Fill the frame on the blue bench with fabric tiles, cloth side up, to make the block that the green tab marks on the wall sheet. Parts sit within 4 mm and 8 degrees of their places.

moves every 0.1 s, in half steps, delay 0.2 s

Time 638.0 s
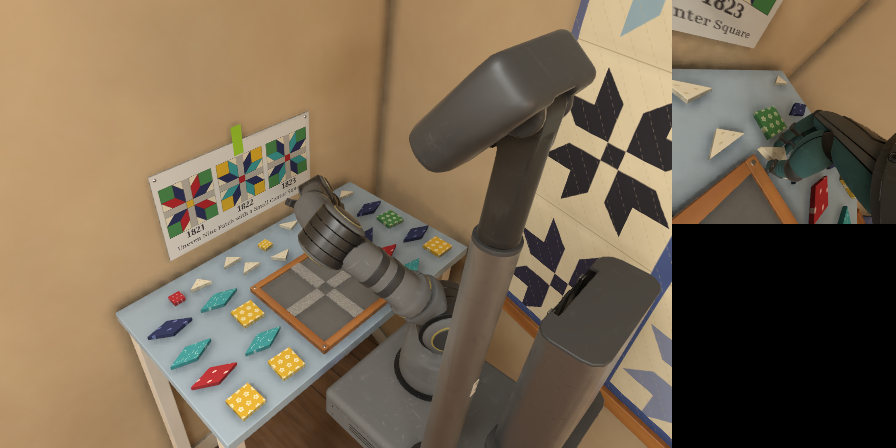C538 R502706503500600500552500586017t513523605i518552606m503554605e501630407

R515500468498546499500
R513500466498546499500
R512500468498546499500
R512500468500544500500
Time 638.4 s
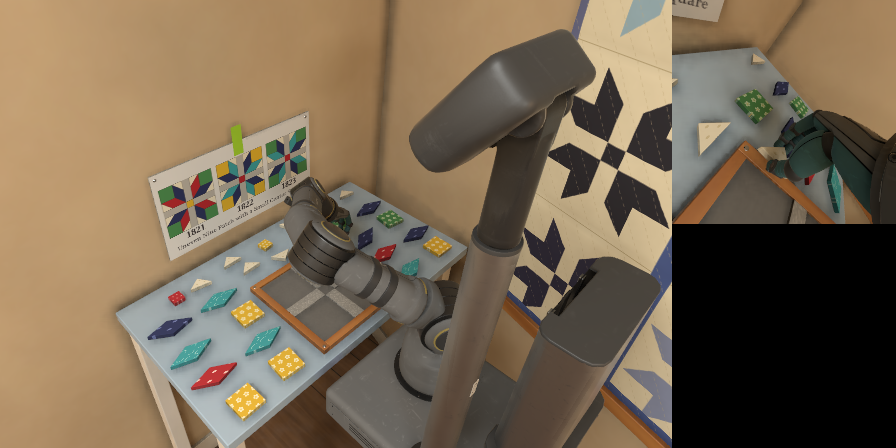C538 R505706497500600500574501568017t513523605i518552606m503554605e497635403

R512500468498544499500
R512500468498544499500
R513500469498546499500
R512500471500544500500
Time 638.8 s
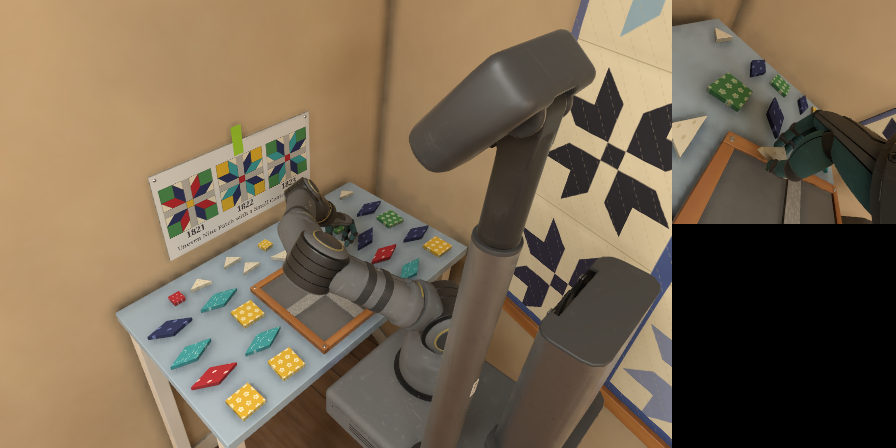C538 R507706491500600500590500544017t513523605i518552606m503554605e495639402

R512504474500538500500
R510506477500532500500
R506512484497522500500
R504512490497514500500
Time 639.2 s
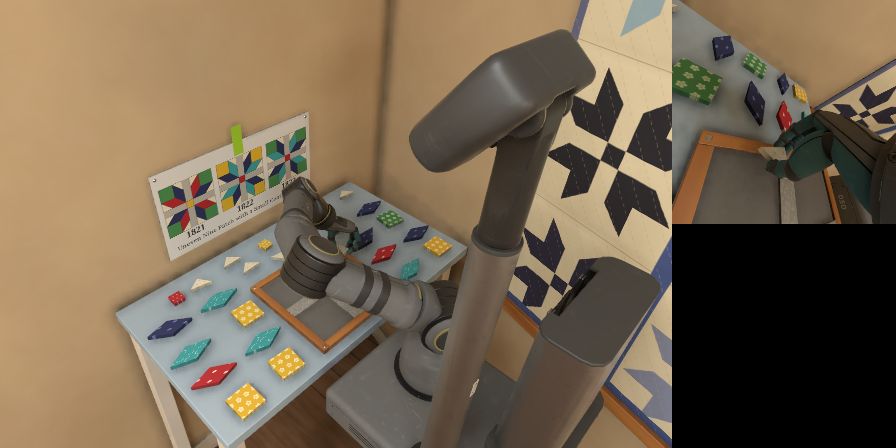C538 R509706486500600500598500519017t513523605i518552606m503554605e494641402

R503510497
hold
hold
hold
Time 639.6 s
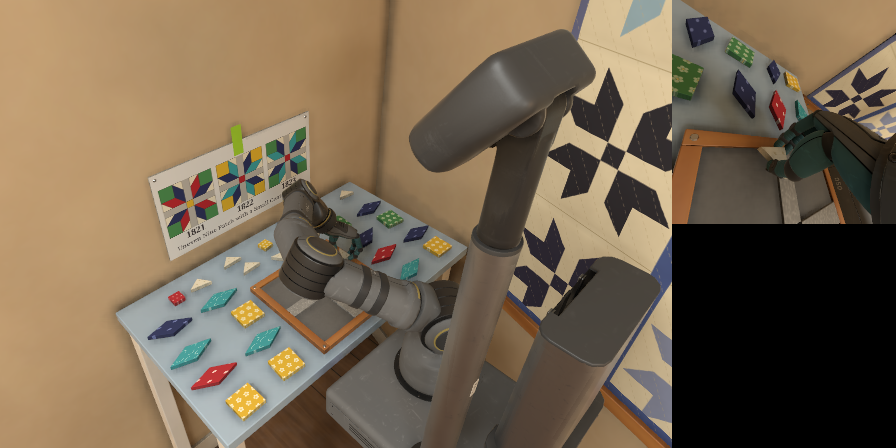C538 R509708483500600499600500508017t513523605i518552606m503554605e493642403

R502500501
R502502501500502500500
R503506500
R503508500
R502508501
R502506501
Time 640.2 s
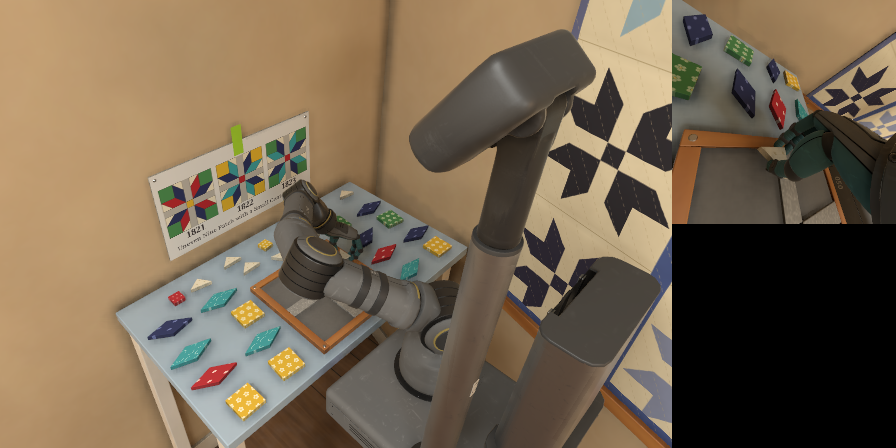C538 R510708483500600499600500507017t513523605i518552606m503554605e493643403

R502506501
R500506500
R500508500
hold
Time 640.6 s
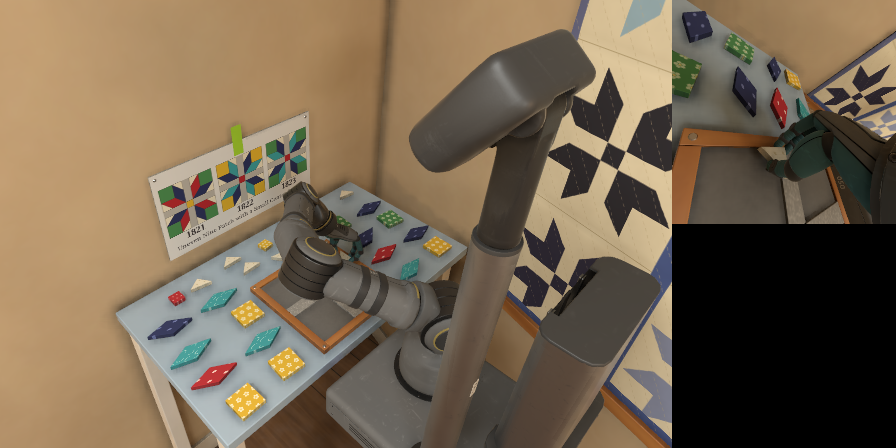C538 R510710483500600499600500507017t513523605i518552606m503554605e493643403

R502506501
R502504501
R502506501t501507499i500495499
Rt500502500i500498500m500499500
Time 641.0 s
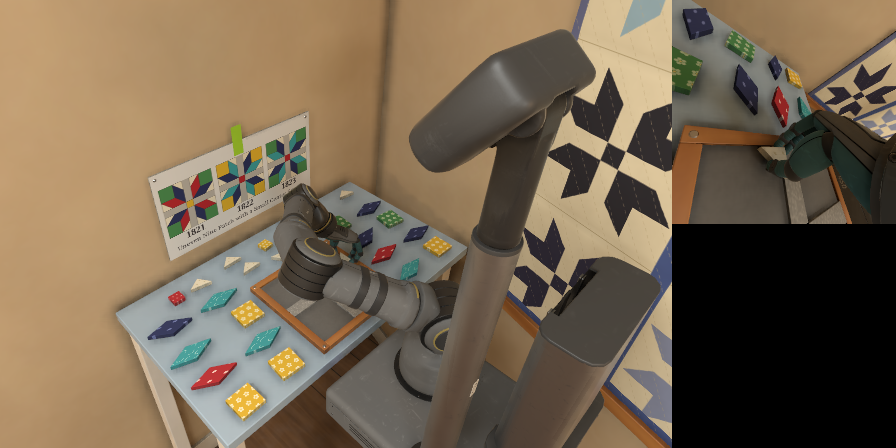C538 R510711483500600499600500507017t513523605i518552606m503554605e492644404

Rt500499500i500501500m500501500
Ri500502500m500502500
Rt500499500i500503500m500503500
Rt500499500i500504500m500503500
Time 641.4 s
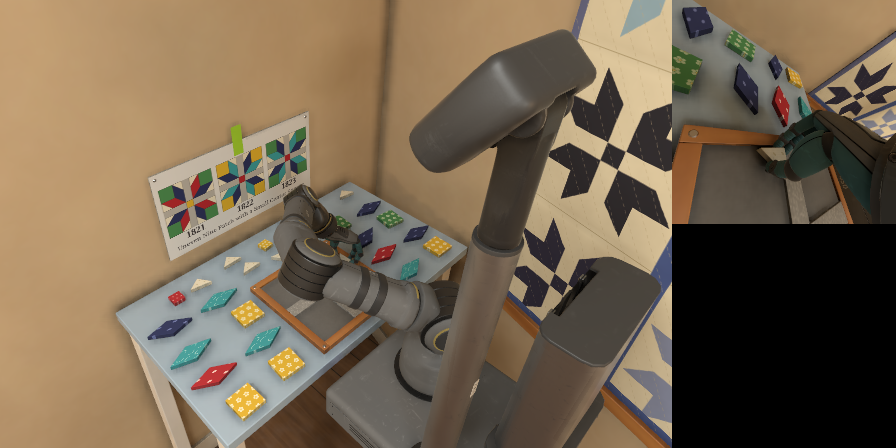C538 R510711483500600499600500507019t512522605i518552606m503554605e492644404

Rt500495499i500509500m500505500
Ri500511500
Rt501498500i500510500m500504500
Rt501501500i499508500m500503500
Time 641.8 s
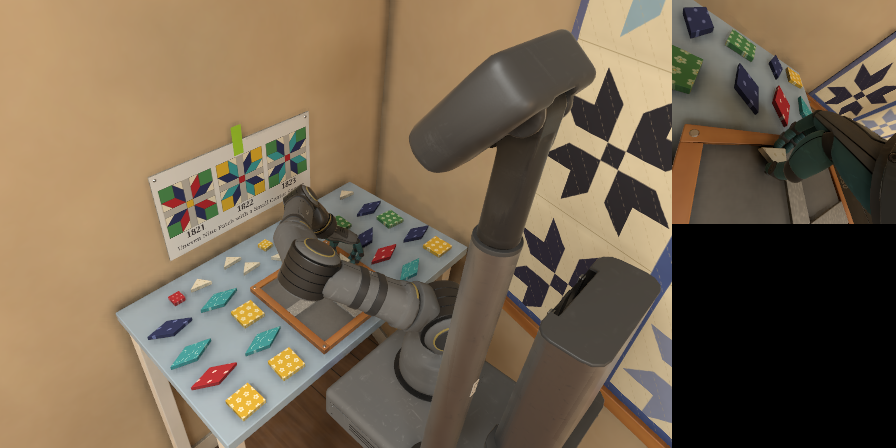C538 R510712483500600499600500507024t512520605i518554605m503558605e492644404

hold
Rt500501500
Ri500501500
Ri500500501
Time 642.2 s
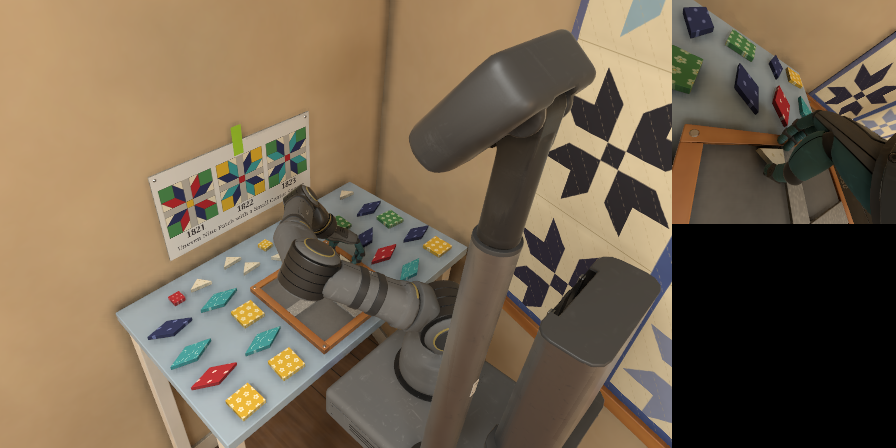C538 R510712483500600499600500507032t513518604i517564605m503562605e492644404

Ri501499500
Ri501498500
R500500503m500498500
R499490502i500498500
R496480505t500496500i500502500m500502500e500500497
R483470520500494500500t500492500i500506500m500507500
R466466539500486500500t500493500
R446474562500478500500
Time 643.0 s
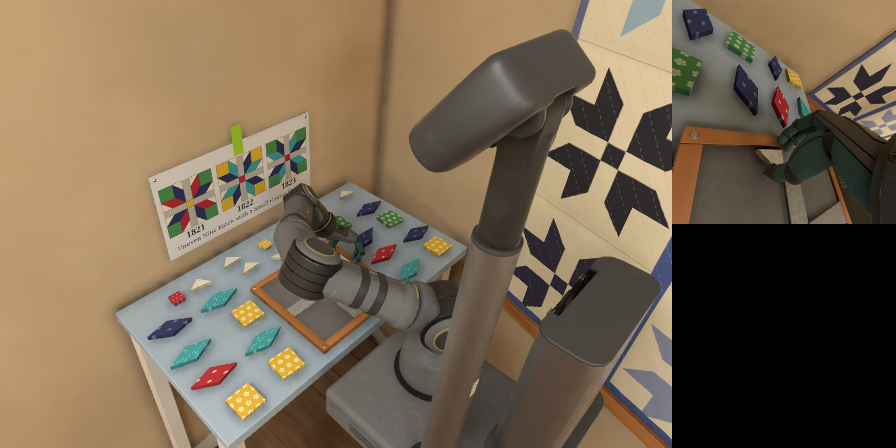C538 R510710483500600499600500507032t513518605i518562605m503561605e492644403

R430486577500474500500
R424498585502472501500
R425504583502470501500
R435512571502474501500
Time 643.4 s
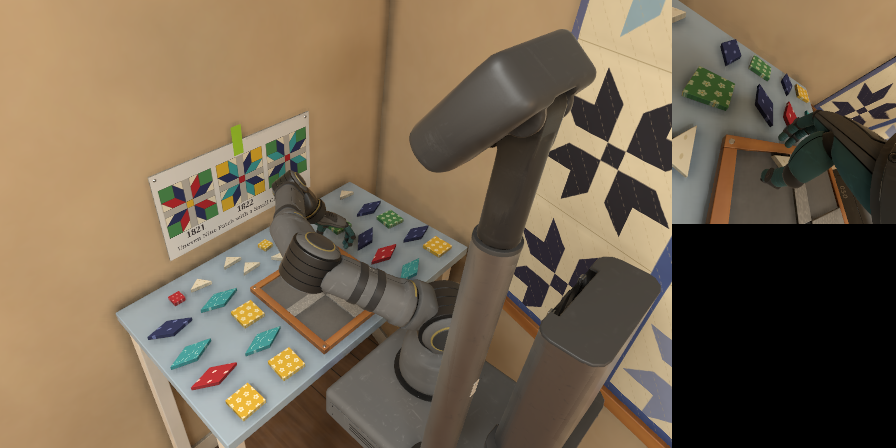C538 R501705492500600499598500518044t513511605i518568605m503568605e492645410

R449516556502478501500
R467520538
R482520521500492503500
hold
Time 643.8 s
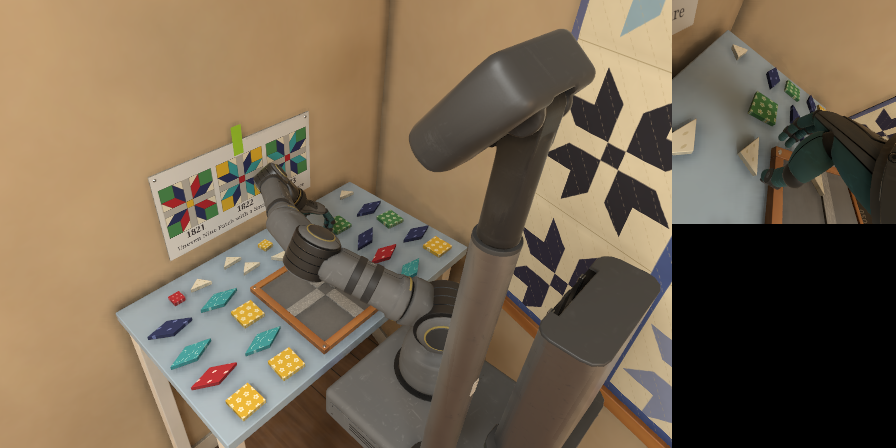C538 R489707505501600499594499534045t513511605i518568605m503568605e493651422

R497506503
hold
hold
hold
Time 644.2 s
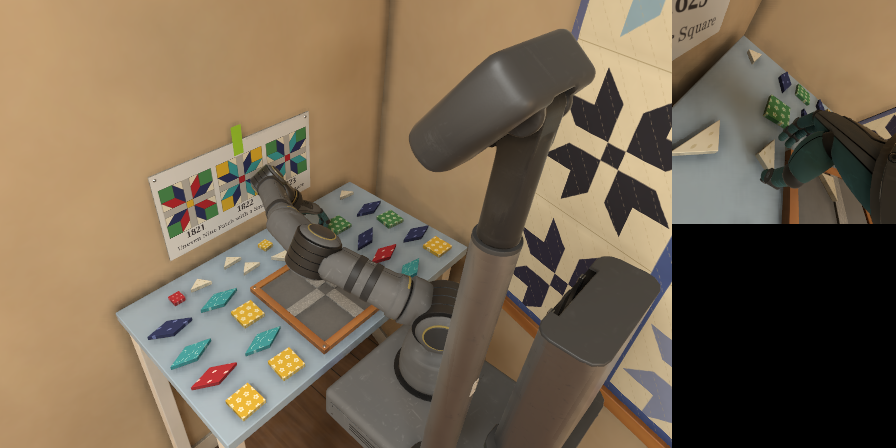C538 R487710508500600499593500537045t513511605i518568605m503568605e493653424

R503502505
R506506511
R507516517500502500500
R508524518
R505524512
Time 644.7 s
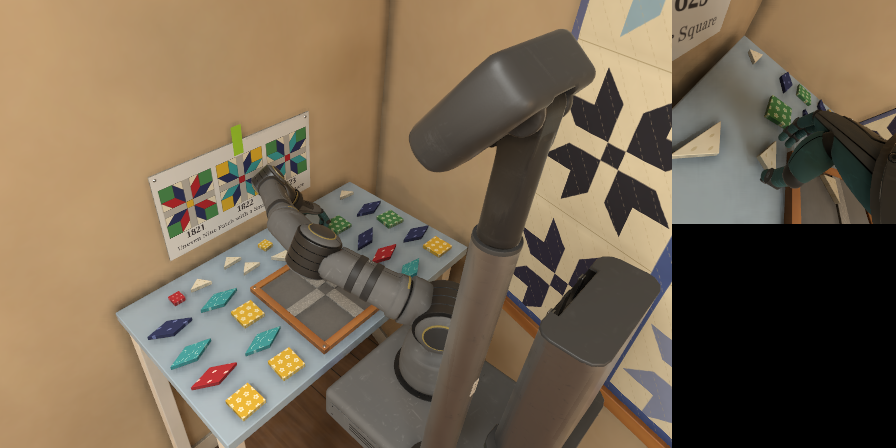C538 R487710509500600499593501537045t513511605i518568605m503568605e493653425

R503518505
hold
R502504501
hold
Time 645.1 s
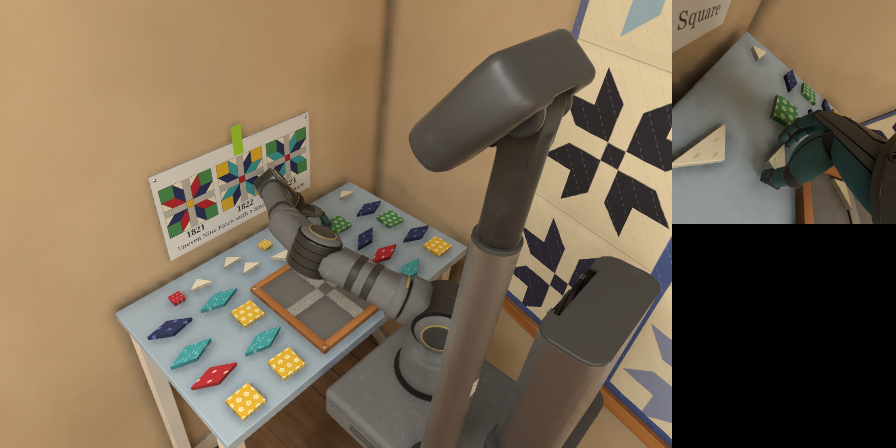C538 R488714511500600499593500536045t513511605i518568605m503568605e494656427

R502500501t500507500i500494500m500494500
Rt500512500i500489500m500489500
Rt500513500i500488500m500488500
Rt500512500i500488500m500488500
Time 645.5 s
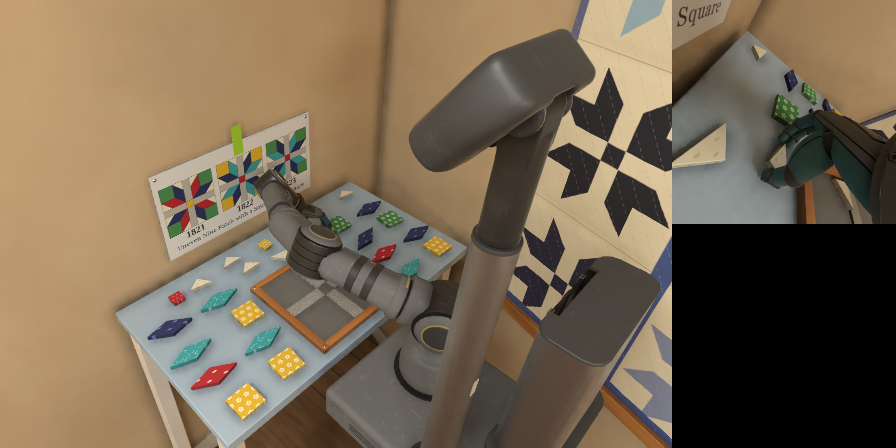C538 R488715511500600499593500536039t513514605i518565605m503565605e493656427

Rt500500499i500493500m500499499
Rt500504498i499501499m501499498
Rt501509497i499501499m501498498
hold
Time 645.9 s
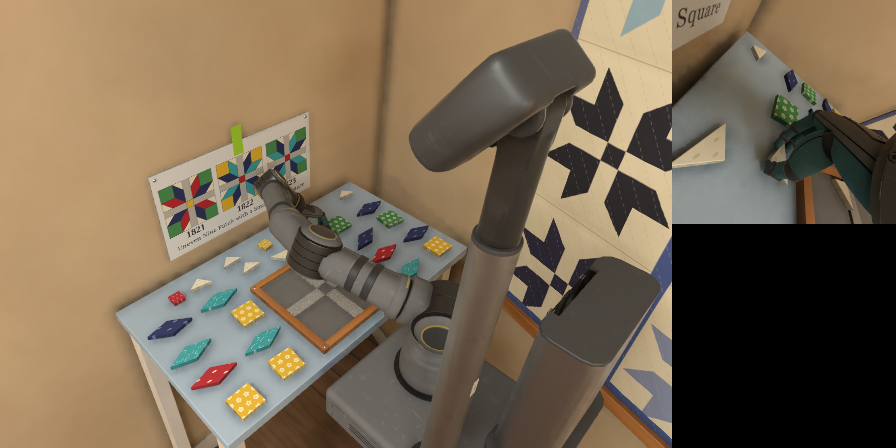C538 R488715511500600499593500536024t513519605i518554606m503558606e494656427

Ri500497499m500495499
Rt500506499
hold
hold
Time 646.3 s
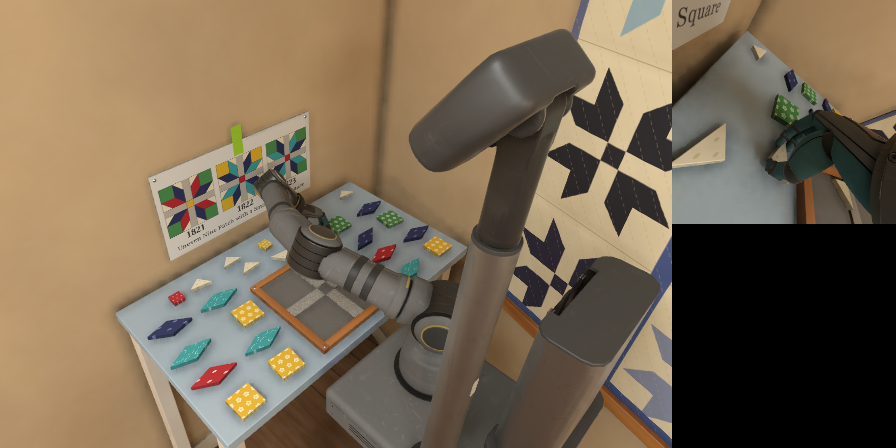C538 R488715511500600499593500536023t513522604i518556605m503559605e494656427

R500486500
R500472497500498500500
R499454486500490500500
R497448470500480500500e492464448
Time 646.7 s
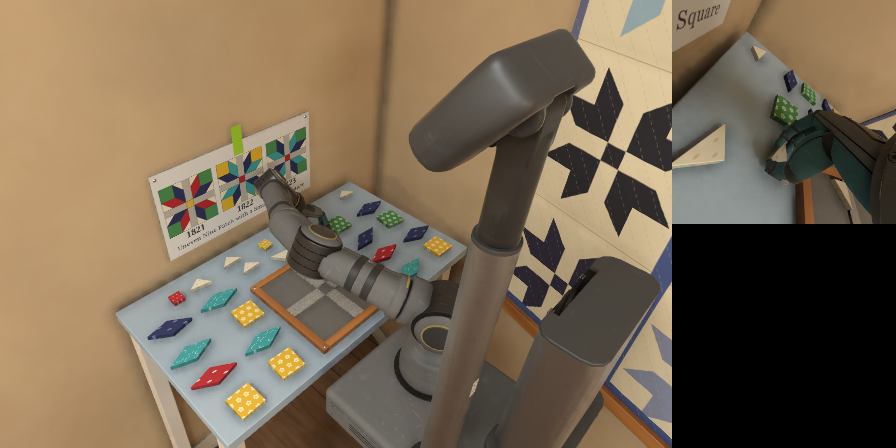C538 R488713511500600500593500536023t513521604i518556605m503559605e494656427

R494458452500468500500
R493478438500462500500
R491494431500456500500
R491498428500454500500
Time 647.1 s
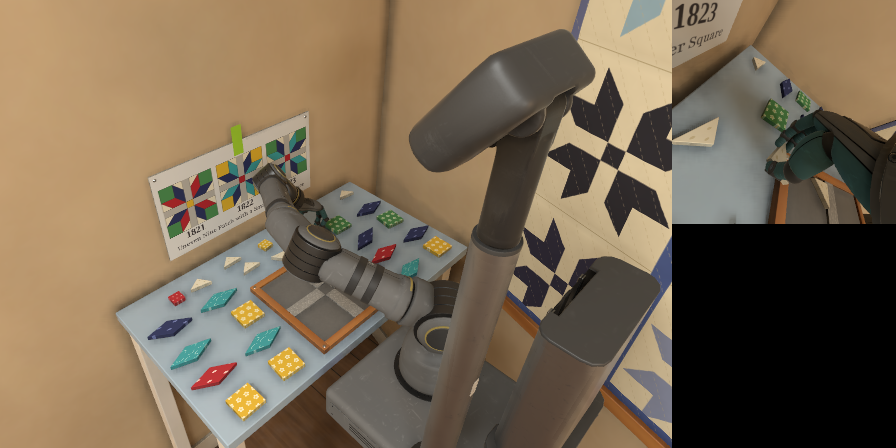C538 R487706505499600500587501549023t513521604i518556605m503559605e493649419

R491500431500454500500
R491500434498456499500
R493504441498462499500t499507499i499498500
R495506451498470499500
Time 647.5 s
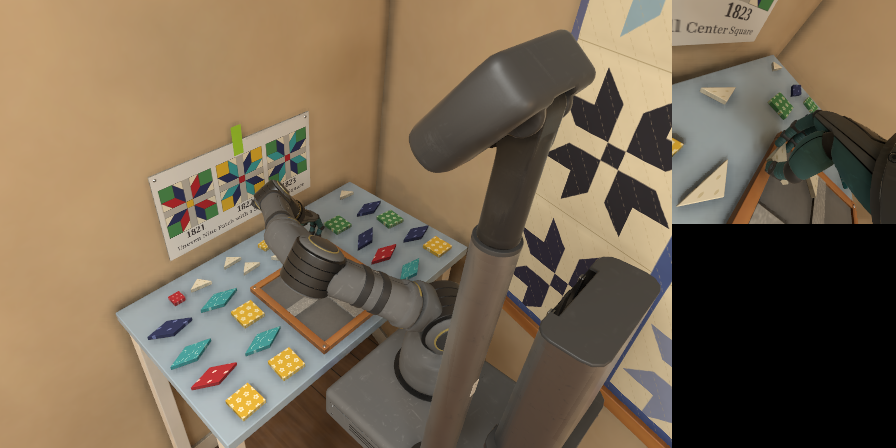C538 R485705492499600500570501571023t513521604i518556605m503559605e494641402

R498510466500478500500
R497512479500486500500
R498510490
hold
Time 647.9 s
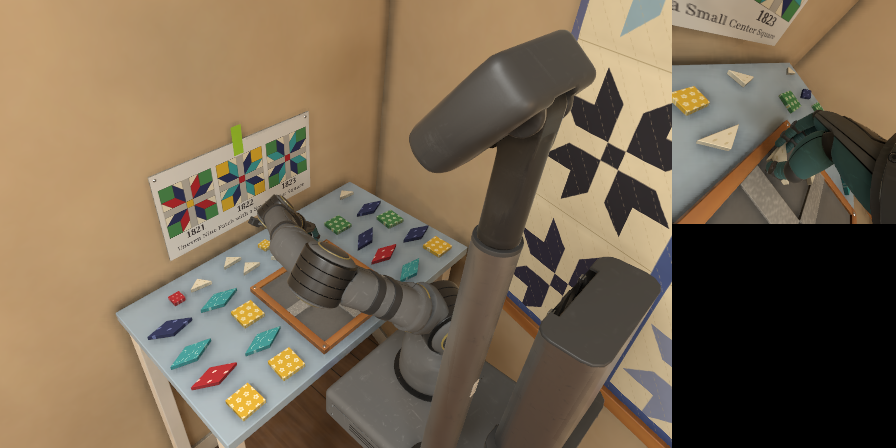C538 R484707484500600500556501583023t512522604i518556605m503559605e498635392

hold
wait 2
R503502505
R503506508500502500500
R503508505
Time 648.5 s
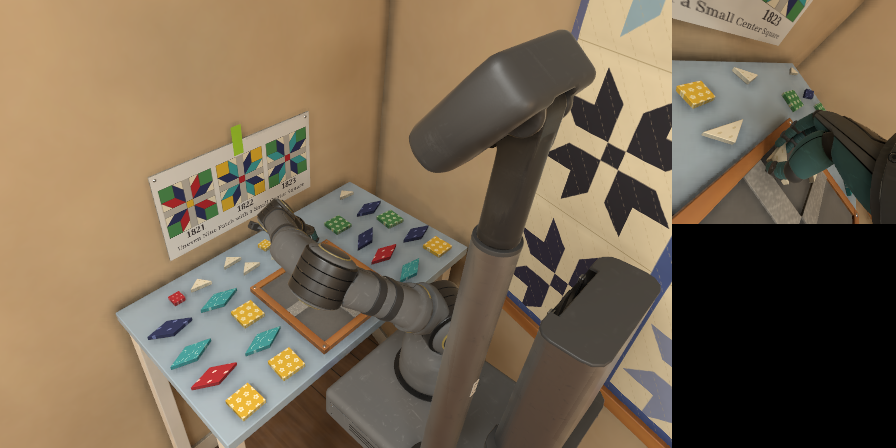C538 R484708483500600500554500584023t512522604i518556605m503559605e498635390

R502508504
R502508501
R502508501
R500506500
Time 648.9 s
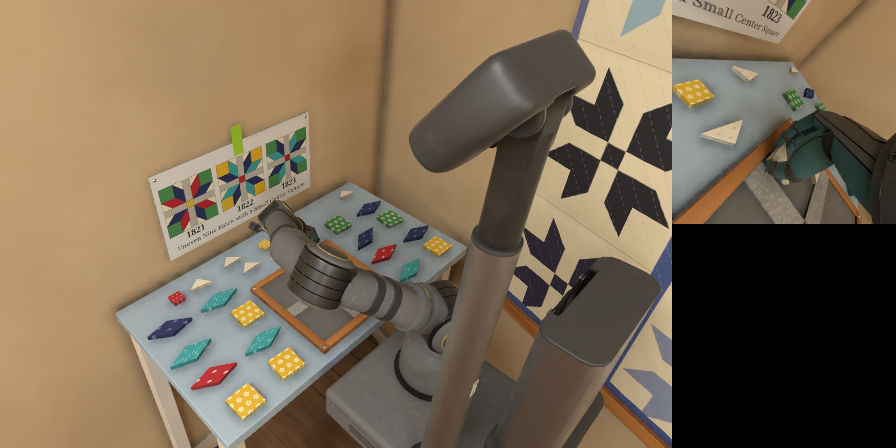C538 R484709484500600500555500583023t512522604i518556605m503559605e498636391

R502506501
R502506501
R502506501
R500504500
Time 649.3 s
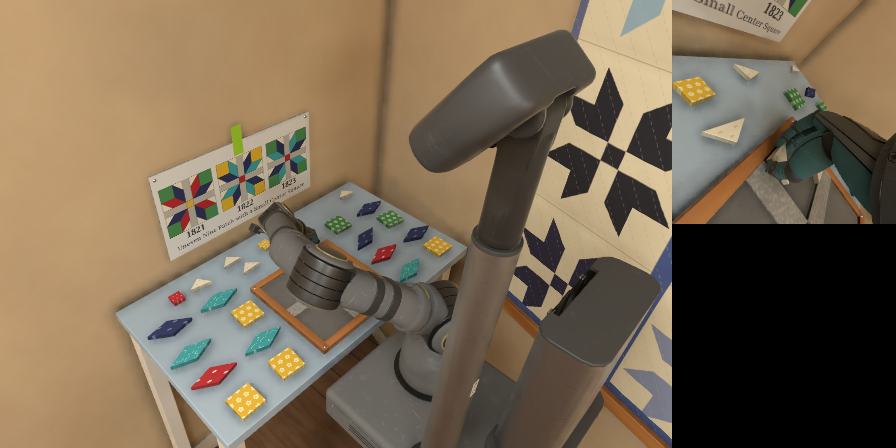C538 R484710484500600500555500583023t512522604i518556605m503559605e497636391

R500504503t500505499m501496499
Rt500502500i500499500m500499500
R500502503t500499500i500501500m500501500
Rt500499500i500502500m500501500
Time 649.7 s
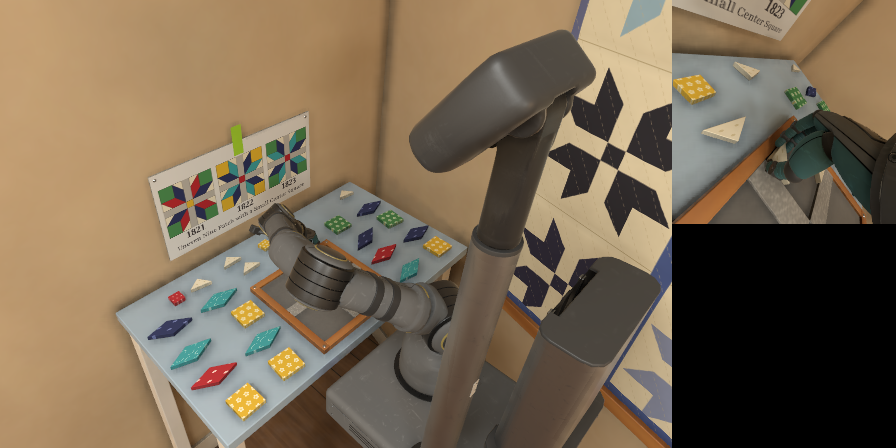C538 R484711484500600500555500583023t512521604i518556605m503559605e497637391

R499500502t500498500i500503500m500502500
Rt500497500i500503500m500502500
Rt500494500i500507500m500506500
R502500501t500492500i500510500m501508499
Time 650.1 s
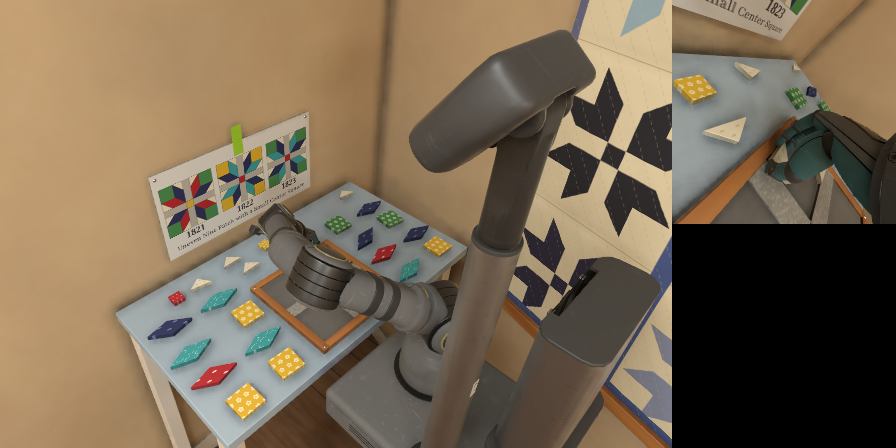C538 R484711484500600500555500583027t512520605i518558605m502561606e497637392

Ri500507500m501505499
hold
hold
Rt501499500
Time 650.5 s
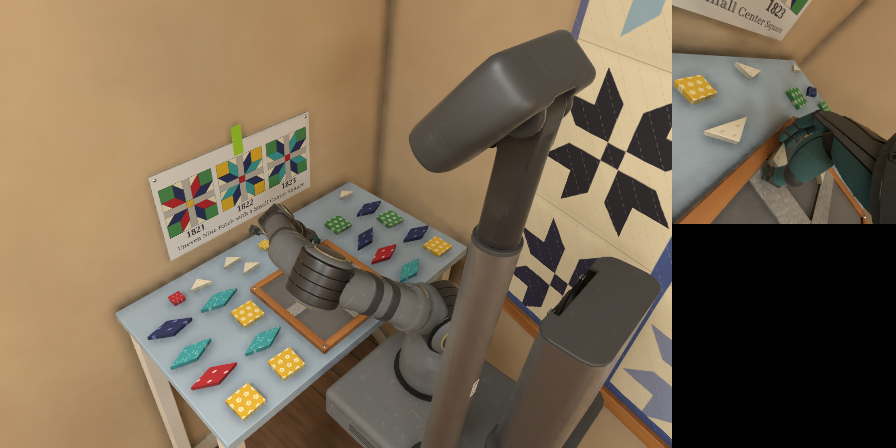C538 R484711484500600500555500583042t512512605i518567605m503568605e497637392

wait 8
R502490501
R503480500
R503474500
R501476498t500503500i500497500m500498500
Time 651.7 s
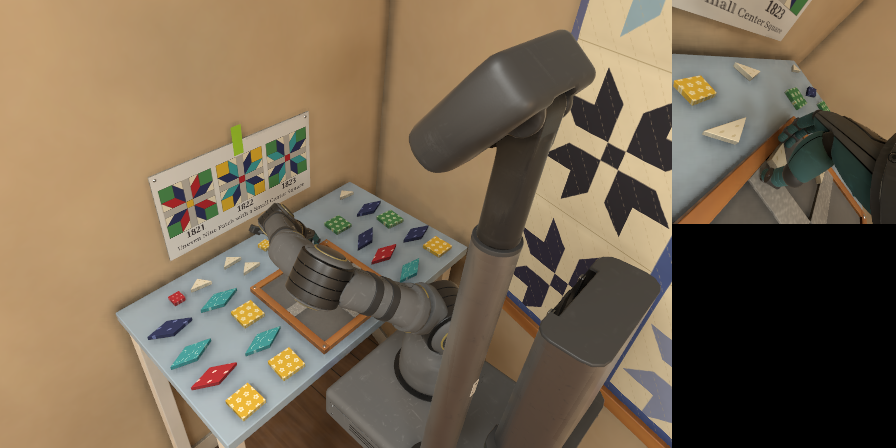C538 R484711484500600500555500583044t513511605i518567605m503568605e497637392

R500484497t500509500i500492500m500492500
R501492493t500512500i500488500m500488500
R501500490t500512499i500488500m500489500
R501502490t500511500i500489500m500489500
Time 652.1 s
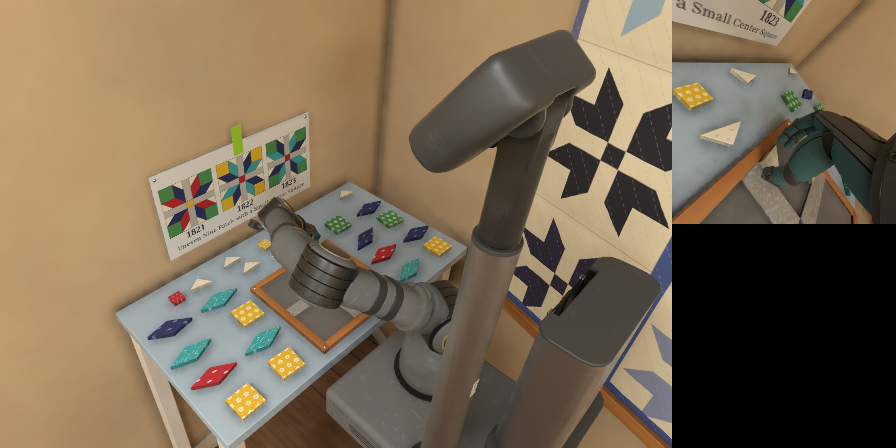C538 R484707483500600500555500583034t513516605i518562605m503563605e498635391

R500502494t500502499i500499500m500499500
Rt500505499i499497499m500499500
Rt500501500i500497500m500496500
Rt500502500m500495500
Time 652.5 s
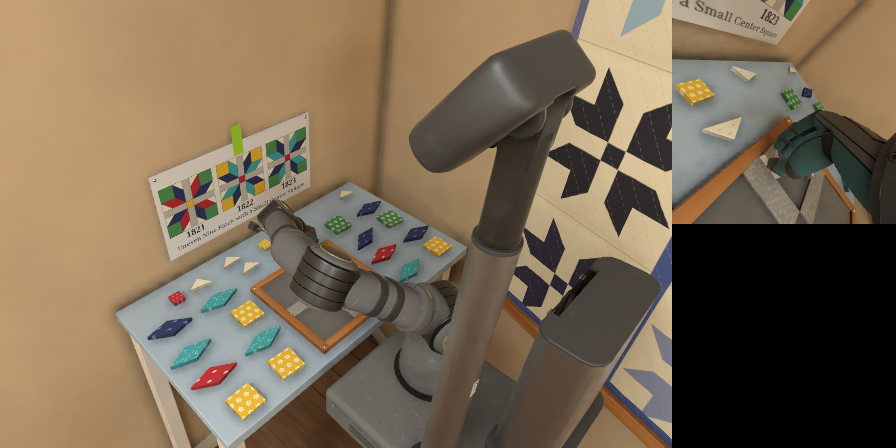C538 R484707482500600500555500583015t513526604i518552605m503554605e499635389

Rt500502500
R502500501t500503499i500498499m500500499
Rt500500501i499500500m500499500
Rt499500500i500499500
R500502500t500504499i500497499m500498500
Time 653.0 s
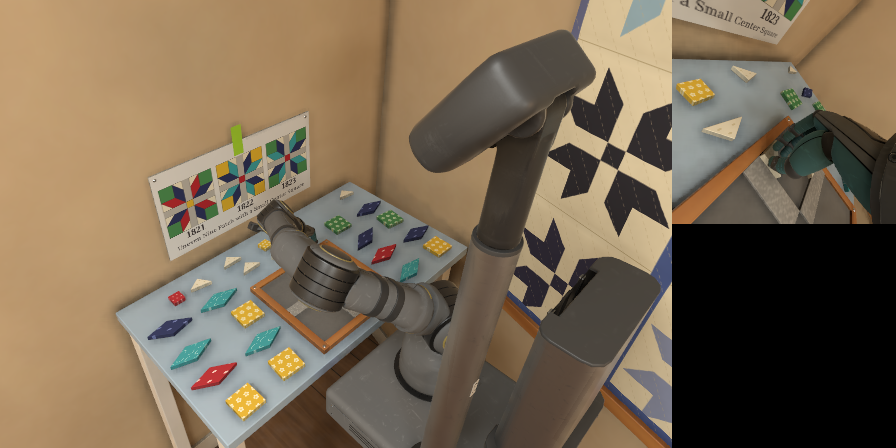C538 R484707482500600500555500583007t513529604i518548605m503550605e499635389

R500504500t500501500i500500501m500499500
R502506501t500502500i500499500
R502508501t500505499i500497499m500499500
R502508501t500499501i500501500m500500501
R502508501
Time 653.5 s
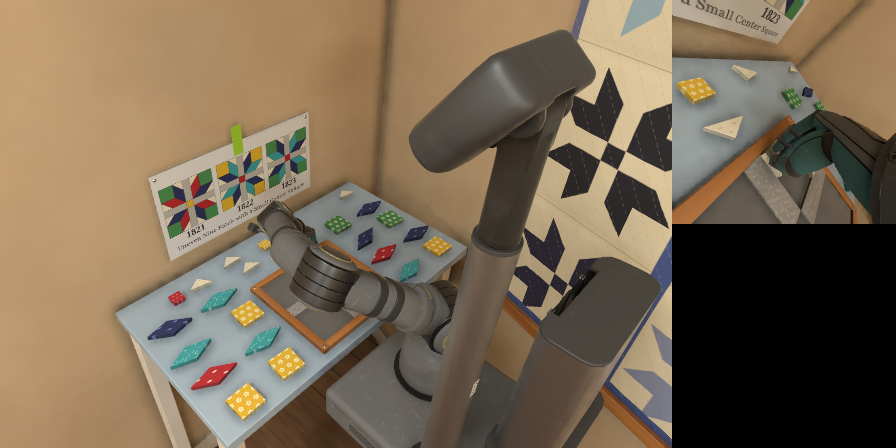C538 R484708481500600500555500583005t513531604i518548606m503548605e499635389

R500506503t500497501m500501500
R500508503
R500510503
R502500501i500503501
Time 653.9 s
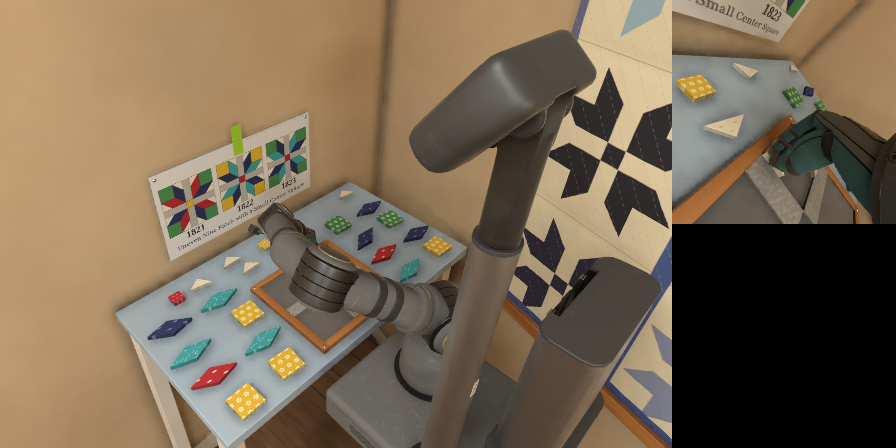C538 R484709482500600500555500583005t513530605i518547605m503548605e498635389

hold
hold
Ri500503501
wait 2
R499490502
R499480502501500498500t500498500i500505500m500502500
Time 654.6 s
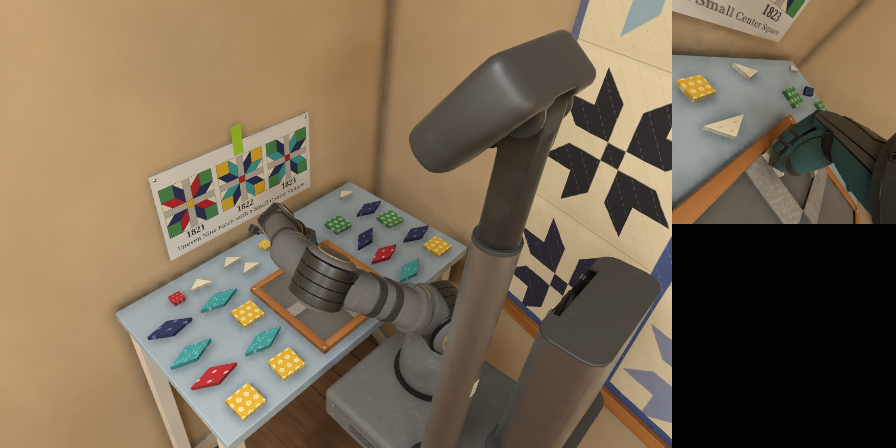C538 R484709481500600500555500583006t513530605i518548606m503549605e498635389

R499474502t500492500i500509499m500508500
R500474500t500488500i500510499m500511500
hold
hold
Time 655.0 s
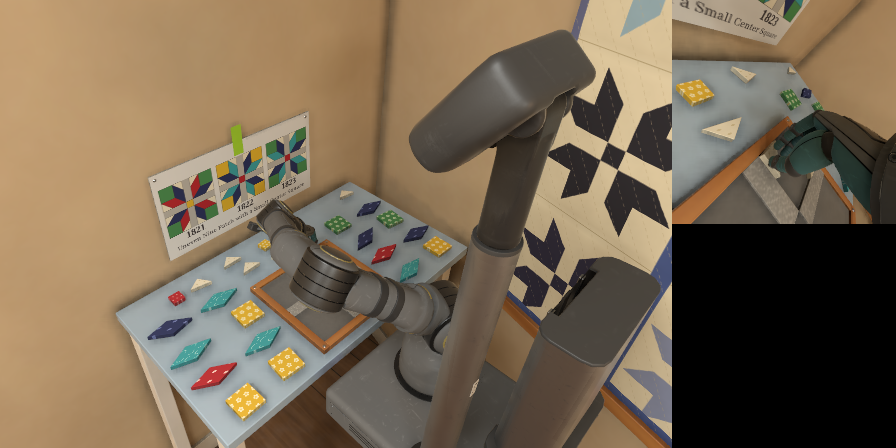C538 R484706482500600500555499583012t513528605i518553606m503551605e499635389

R500498503m500502500
hold
hold
hold
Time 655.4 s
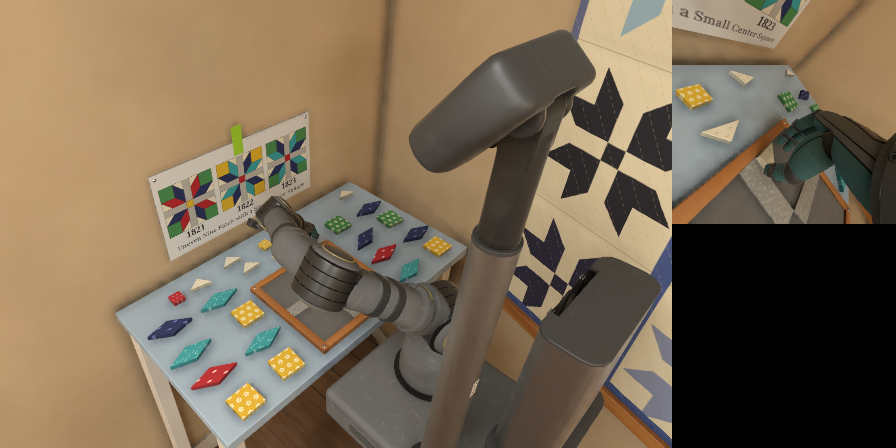C538 R484704482501600500555499583030t513518605i518560605m503560605e499634389

Rt513505500i501510501m500504501
Rt534522493i502528498m500519503
Rt543539480i504547486m500547496
Rt531552467i504545479m500559483
Rt503553461i502529482m500547479
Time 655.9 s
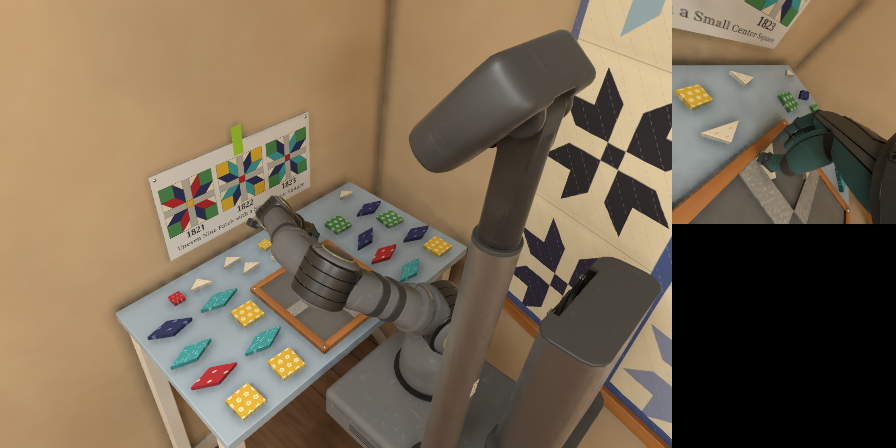C538 R484704482501600500555499583034t535528603i519579605m503572608e499634389

Rt490535473i501512491
Rt489516489i500506495m501504496
Rt496501501i498496505m500495505
Rt497489508i493470519m500458518
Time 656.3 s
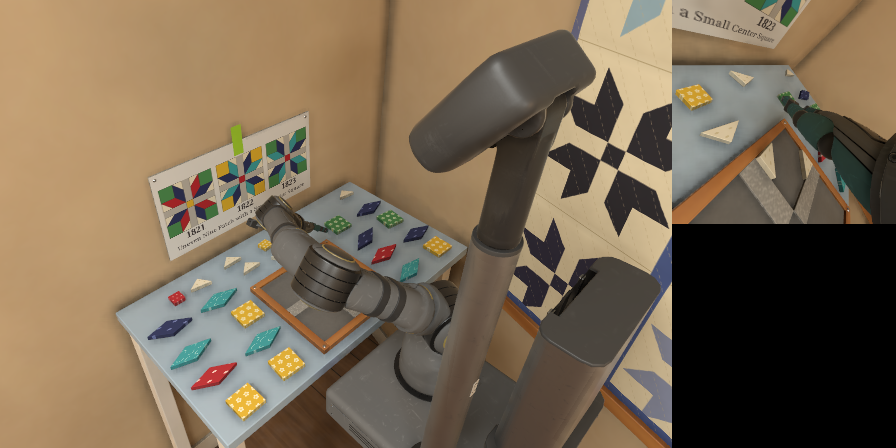C538 R484704482501600500555499583025t552584563i522616586m503627588e499634389

Rt490477511i492442523m500423501
Rt481467507i495434513m501423472
Rt473464497i499451502m502452456
Rt479473495
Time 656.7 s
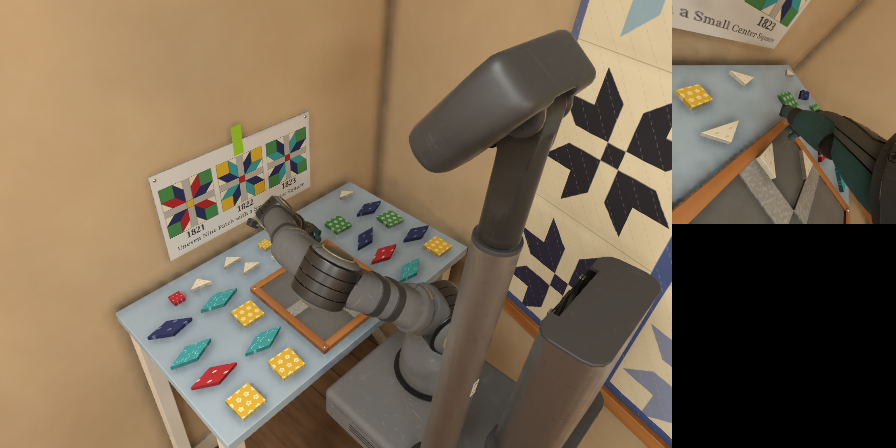C538 R484704482501600500555499583000t543571573i514579607m503566603e499634389

Rt486483495
Rt493492498i500496499
Rt497498498i500499500
R498496499t499498499i500498499
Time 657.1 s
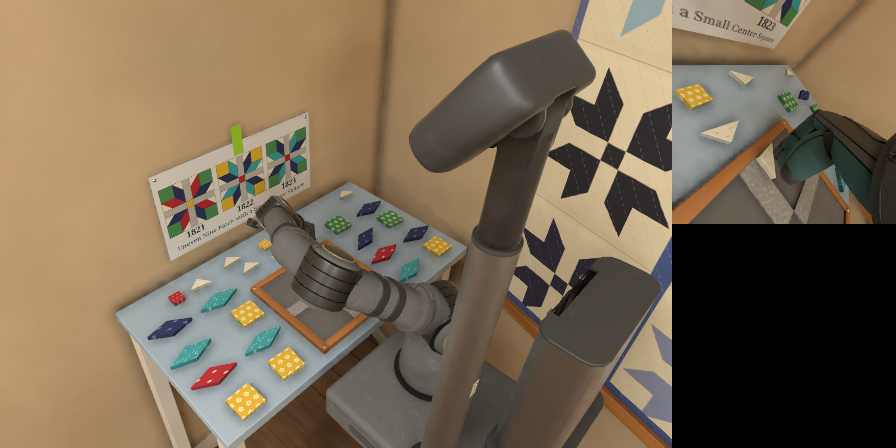C538 R484704482501600500555499583000t520539569i514543605m505537563e499634389

R495494493
R488498484
R484508478499500502500
R486516483
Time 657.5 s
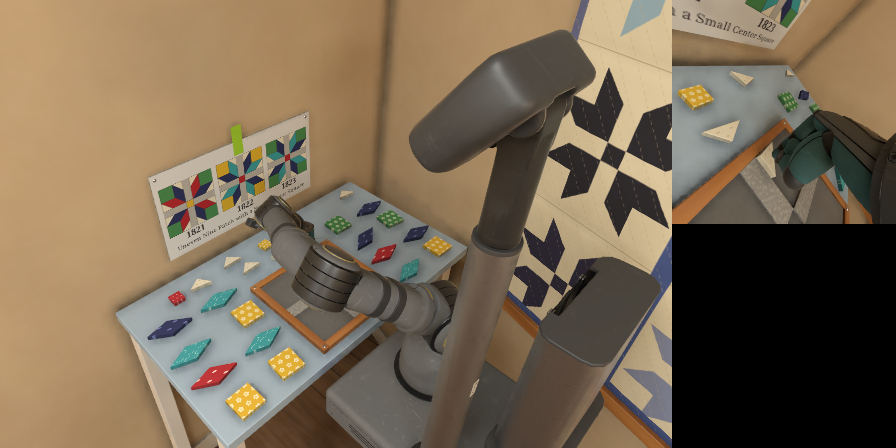C538 R483704481500600500555499583000t518537567i515538604m505537563e500634388

R492516491i500501501
R498512499
hold
Ri500502501
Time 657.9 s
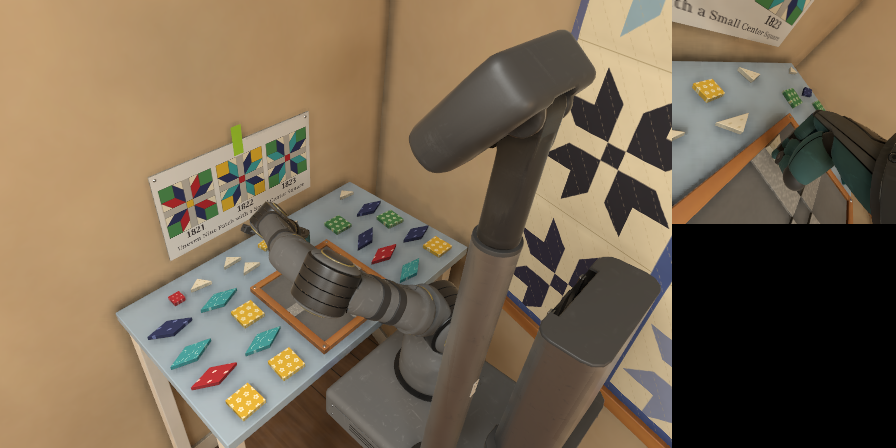C538 R481706478500600500555500584000t518537568i515538604m505537563e499635386

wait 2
R502500501
R502504501
R502508501
R503512503
R503512503
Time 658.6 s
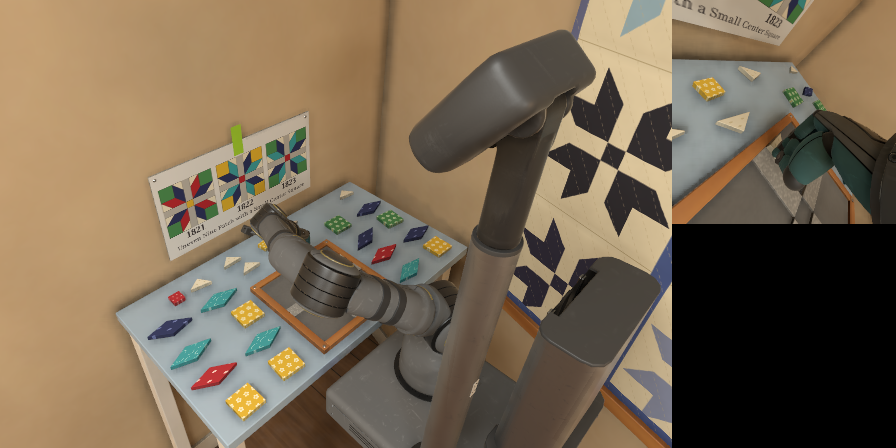C538 R481707478500600500555500584000t518537568i515541605m505537563e499635386

R503512503
R503512503
R503512503
R503512503
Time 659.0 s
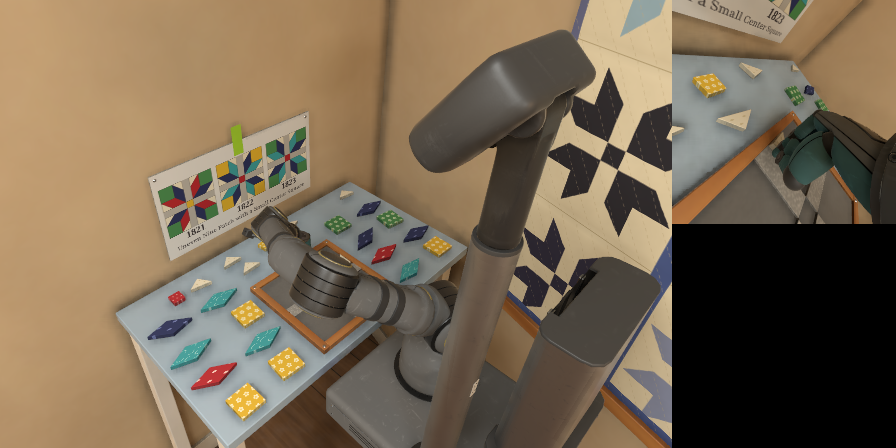C538 R481709478500600500555500583000t518537568i515541605m505537563e499636387

R503510503
R505508504
R505504507
R506502508
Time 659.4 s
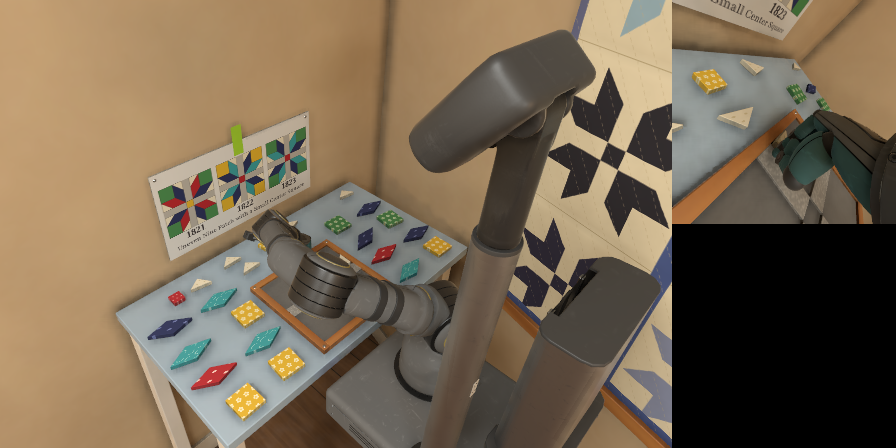C538 R481711478500600500555500584000t518537568i515541605m505537563e498637387

R506500508
hold
hold
hold
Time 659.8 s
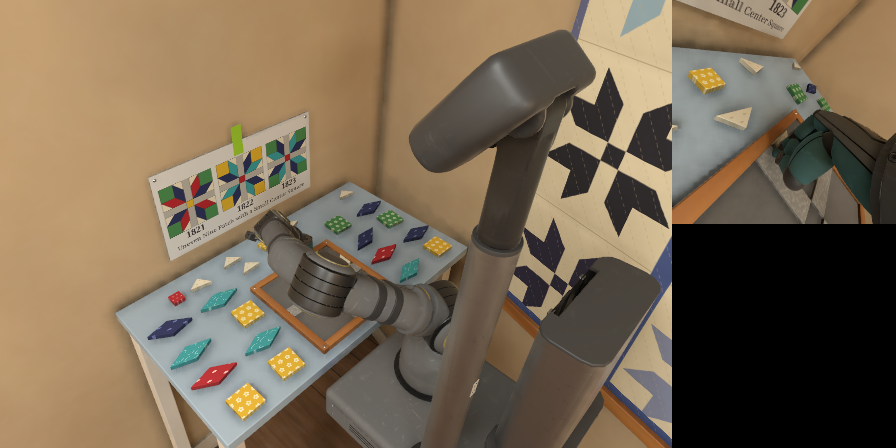C538 R482712479500600500555500584000t518537568i515540605m505537563e498637388

Ri499500500
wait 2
R500492500
R498484499
R498470499
R498460499
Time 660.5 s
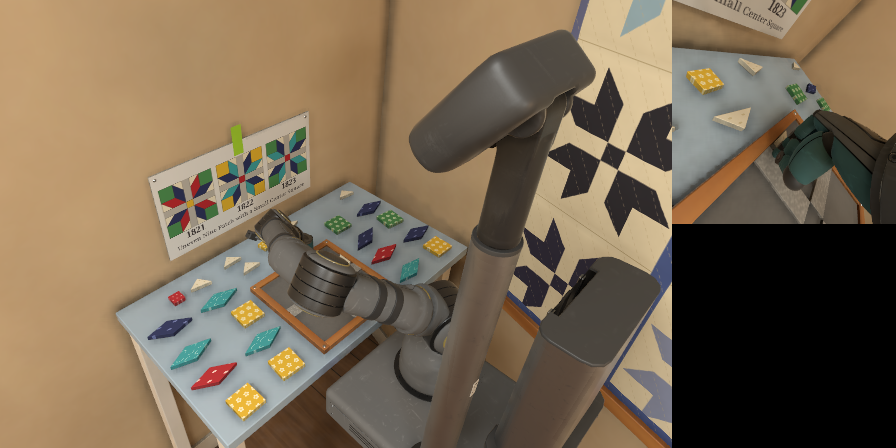C538 R482711479500600500555500583000t518537568i514540605m505537563e498636388

R502462501
R502472501
R500484503
hold
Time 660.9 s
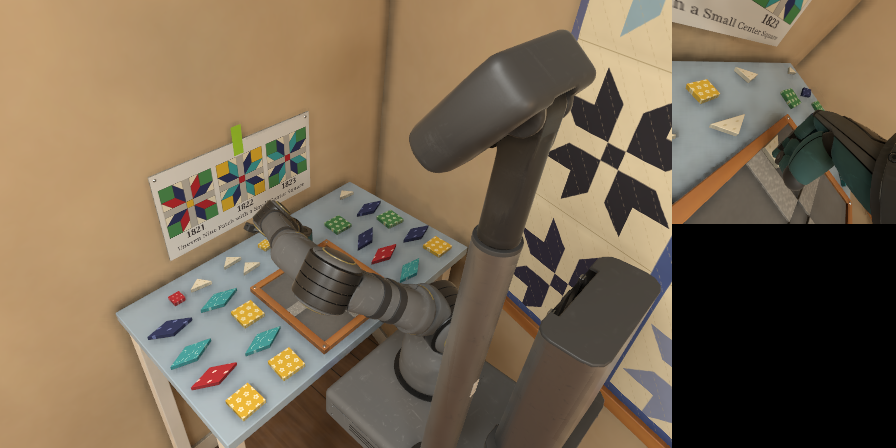C538 R482705479500600500555500584000t518537568i514540605m505537563e500634387

hold
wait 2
Rt499501507i499507502m500500503
Rt498493525i499523504m500502517
Rt496473535i501535502m499519535
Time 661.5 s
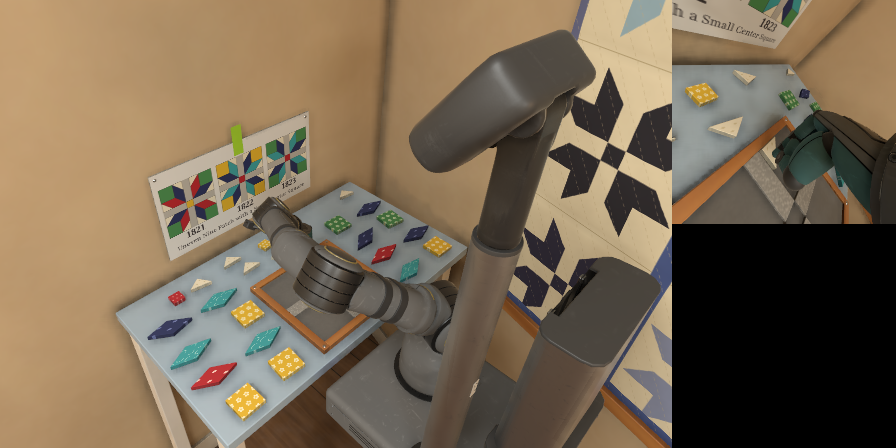C538 R482703479500600500555500583000t518537568i514540605m505537563e500633387

Rt496457528i502539498m498546537
Rt497461514i504526497m499545525
Rt499474501i503518496m500535508
Rm500517500
